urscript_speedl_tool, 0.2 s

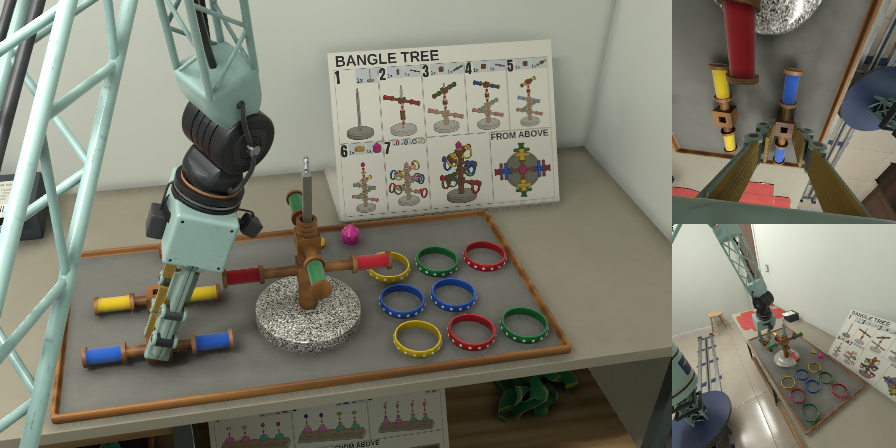R -241 788 852, -34 94 -7, 20 0 -98, 33. Camera 1642, 1 57 82, 100 -1 0

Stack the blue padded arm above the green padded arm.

speedl(in_tool([-0.020, 0.001, -0.146, 0.00, 0.00, 0.00]), a=5)
rq_move(221)
